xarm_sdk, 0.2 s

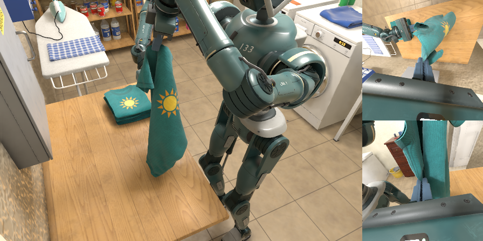R 359 -73 315, -8 94 -33, 100 9 1, 2. L 404 16 562, 16 -36 -92, 39 88 -28, 3. Base. Camera 641 690 928, -31 -67 -68, -91 42 0
right.set_servo_cartesian([358.7, -72.6, 314.9, 178.7, -70.8, 96.2])
right.set_gripper_position(19)
left.set_servo_cartesian([403.7, 16.1, 562.2, -163.1, 16.1, 161.0])
left.set_gripper_position(20)
base.move(0.0, 0.0, 0.0)

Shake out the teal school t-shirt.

right.set_servo_cartesian([361.2, -78.9, 324.0, 179.0, -67.1, 96.0])
right.set_gripper_position(0)
left.set_servo_cartesian([405.2, 23.8, 561.7, -160.9, 12.7, 169.8])
left.set_gripper_position(37)
base.move(0.1, -0.1, 0.0)
